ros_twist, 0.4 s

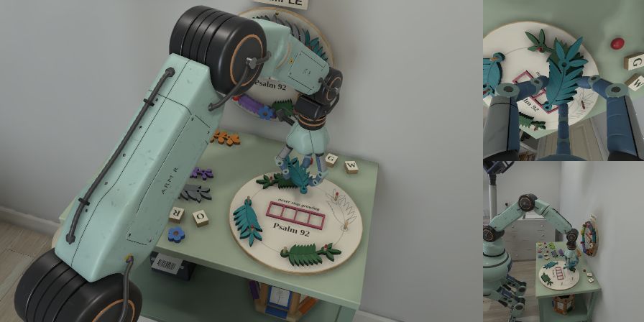R 517 -206 75, 0 0 -100, 44 -90 0, 52, tips 0 -35 146, 29 17 146, -29 17 146. Base. Camera -280 -272 812, 72 19 -67, 29 -96 4

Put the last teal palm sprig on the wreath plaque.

twist: {linear: {x: -0.062, y: -0.211, z: -0.011}, angular: {x: -0.01, y: -0.01, z: -0.46}}
gripper: {position: 0.037}
thumb: {thumb_x: 0.000, thumb_y: 0.000, thumb_z: 0.000}
index: {index_x: 0.000, index_y: 0.000, index_z: 0.000}
middle: {middle_x: 0.000, middle_y: 0.000, middle_z: 0.000}
cmd_vel: {linear: {x: 0.000, y: 0.000}, angular: {z: 0.000}}
